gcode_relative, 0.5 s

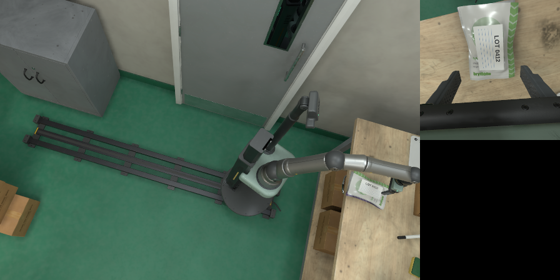R 540 249 200, 0 0 -100, -24 97 0, 94. Base. Camera -108 -639 1828, -14 30 -94, 80 59 7

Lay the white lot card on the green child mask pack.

M2
